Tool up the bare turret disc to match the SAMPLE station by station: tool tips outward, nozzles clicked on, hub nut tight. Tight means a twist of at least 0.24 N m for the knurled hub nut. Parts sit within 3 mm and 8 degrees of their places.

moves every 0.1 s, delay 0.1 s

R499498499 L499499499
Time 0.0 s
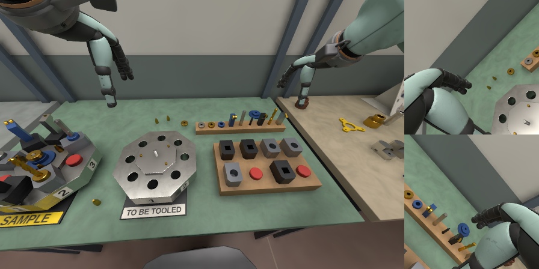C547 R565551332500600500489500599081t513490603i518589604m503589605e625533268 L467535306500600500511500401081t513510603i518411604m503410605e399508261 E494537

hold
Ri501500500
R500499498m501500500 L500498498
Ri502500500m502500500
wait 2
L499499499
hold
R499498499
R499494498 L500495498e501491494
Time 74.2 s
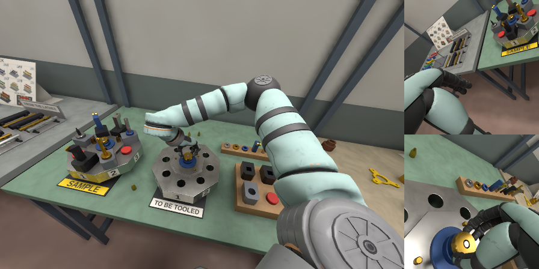C538 R498604341499600500596501527029t515519604i521561605m505561605e544536333 L408546219500600500558500419081t513510603i518411604m503410605e404543139 E464531

R502498497500555499500t498512497m500495499
R501498497500556499500
R501498496500556500500e514532506
R501498496499556500500t499506499i499497499m500498499e519538506
R501499497499556500500t500501500i500501500m500500499
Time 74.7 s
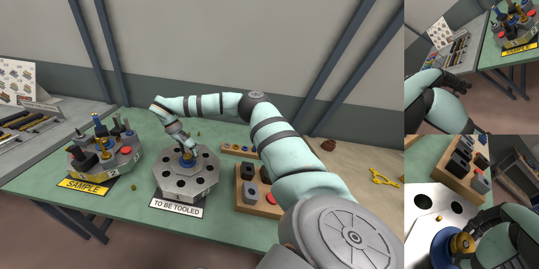C538 R498604341499600501572501431029t515518604i521560605m505560605e549551336 L408546218500600500558500419081t513510603i518411604m503410605e404543139 E464531

R501498497499531500500t501500500m500502500
R501498497499486499500t502500500i500502500m500502500
R500499498499457499500t502500500i500503500m500503500
R500498498500448499500t500499500i500504500m500503500
R501498499500447500500t500497499i500504500m500503500
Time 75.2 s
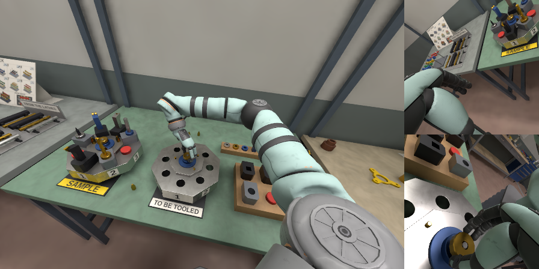C538 R498604341500600500577500436035t515515605i521563605m505563605e546546335 L408546219500600500558500419081t513510603i518411604m503410605e404543140 E464531

R501498499500447500500
R502498499500446500500t499498500m500502500
R502498499500446499500i499501500e502483496
R501498500500447500500t498500500
R501498500500448500500
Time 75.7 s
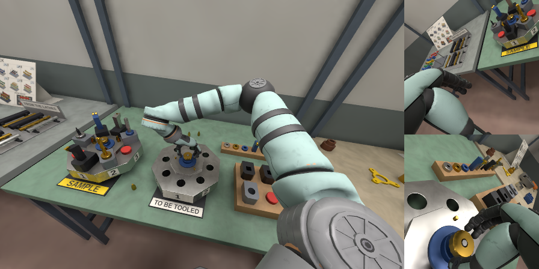C538 R498604341500600500594500534041t514512604i521566605m505566605e545534333 L408546219500600500558500419081t513510603i518411604m503410605e404543140 E464531

R501498500500447500500
R501499499500447500500
R502499499500447501500
R502499500500447501500
R502499500500447501500t500505500i500495500m500496500
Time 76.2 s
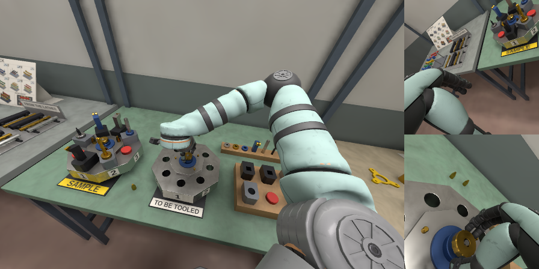C538 R498604341501600500518500598041t513512604i520566605m505566605e563530331 L408546219500600500558500419081t513510603i518411604m503410605e404543140 E464531

R501499500499447501500
R501498500499447501500t500505500m500496500
R502499500499447500500t500504500i500502500m501501500
R502498500499460501500t500501500i500499500m501499500
R500497500500482502500t500505499i499496499m500497499
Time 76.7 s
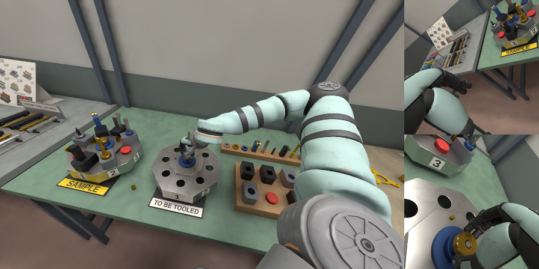C538 R498604341502600500426501567034t513518604i520564605m505565605e585534324 L407546219500600500558500419081t513510603i518411604m503410605e403543140 E464531

R500498500t500509498i499493499m500494498
Rt501510498m500494498
Rt501511498i500494500m500493499
hold
Ri500494499
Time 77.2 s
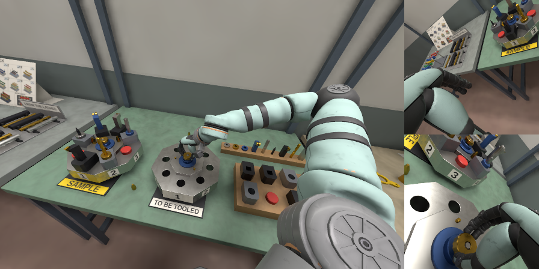C538 R498604341500600500421500561029t513520604i520560605m506562605e586534324 L407546219500600500558500419081t513510603i518411604m503410605e403543140 E464531

Rt500512498i499493499m500493499
R501499500m500493498
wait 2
R501499500499523500500t500513496
R501499500499546500500t501522493i499489497m499489497
R501499500501553500500t502527490i498486496m499486495
R501499500501554500500t503529489i498484495m499483494e451492515
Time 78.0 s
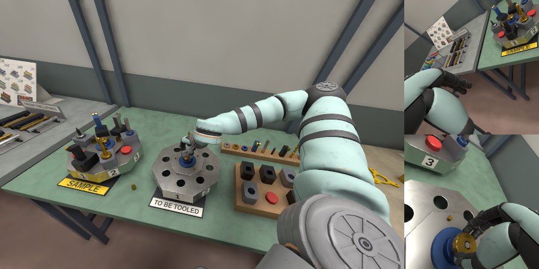C538 R497604341500600499464500593027t513521604i521559605m506562605e576534329 L407546219500600500558500419081t513510603i518411604m503410605e404543140 E464531

R502499500500554500500
R503499500500551499500i497486496
R504499499501532499500t508527490i497488497m498484495
Rt511523492i497490497m499486496
R506499498500502499500t514520494i497492498m499487496
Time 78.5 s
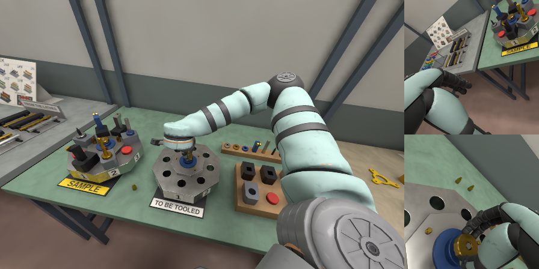C538 R497604341499600501532500595026t505522603i522557605m506563606e559531332 L408547219500600500558500419081t513510603i518411604m503410605e405543140 E464531

Rt515517496i497493498m499488497
Rt511512498i498494499m499491498
Rt502504499i499497499m500497499
Rt497500500i500499500m500501500
Rt498499500i499500500m500502500
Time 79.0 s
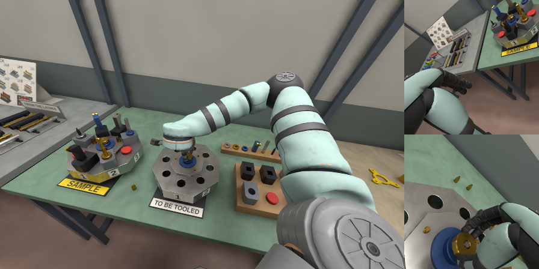C538 R497604341500600501532499595029t507520604i524560605m506564606e558531332 L408547219500600500558500419081t513510603i518411604m503410605e404543140 E464531

Rt499499500i499501500m500502500
Rt499498500i499501500m500502500
Rt501493500i499504500m500505500
Rt504493500i498505499
Rt505495500i498505499m499501499
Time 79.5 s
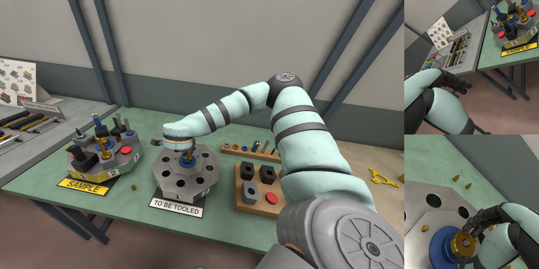C538 R498604341500600500532500595039t507515604i522564605m506569606e557531332 L407547219500600500558500419081t513510603i518411604m503410605e404543140 E464531

Rt505498501i498502500m499498500
hold
R500499499t502500500m500498500
R500500499500498500500
R500499499500485500500t501500500
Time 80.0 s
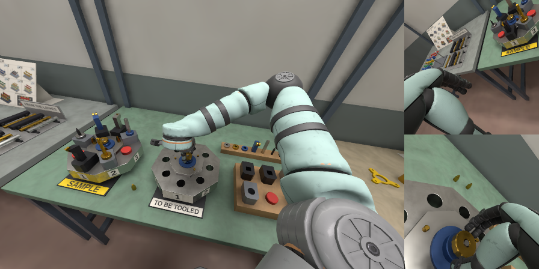C538 R497604341500600500531500595041t512513604i520567605m506566605e557531332 L407547219500600500558500419081t513510603i518411604m503410605e404543140 E464531

R500499499500470500500
R502499499500464501500
R502498500499463501500
R502498500499463500500
R501499499500466501500
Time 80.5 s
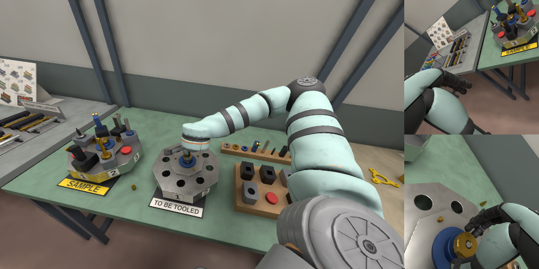C538 R497604341501600500467501594041t512512605i520566605m506566605e574533329 L407547219500600500558500419081t513510603i518411604m503410605e403543140 E464531

R501499500500479501500
hold
hold
Rt500503500i500497500m500497500
Rt500505500i500495500m500495500
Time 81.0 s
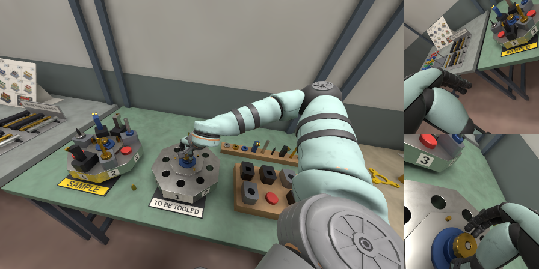C538 R497604341500600500450500587040t512513605i520566605m506566605e579534327 L407547219500600500558500419081t513510603i518411604m503410605e404543140 E464531

Ri500495500m500495500
Rt500505500i500494500m500495500
Rt500505500i500494500m499500500
Rt500505500i500494500
Rt501507498i499497499m500495498
